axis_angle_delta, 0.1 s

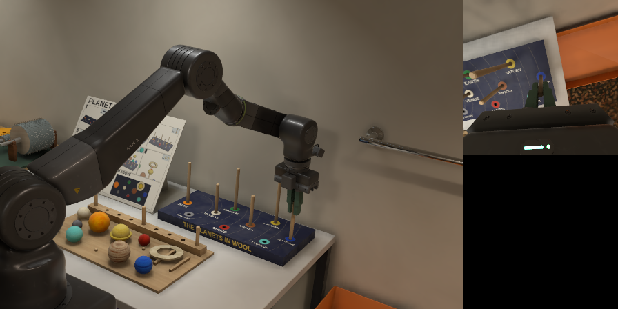R 756 -224 120, 9 -2 -100, -19 -98 0, 9. Base. Camera -483 -713 731, 82 46 -34, 51 -86 7

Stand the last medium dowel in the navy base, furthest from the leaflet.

position: 0.0 0.0 -0.6; gripper: 0.0
base: 0.0 0.0 0.0
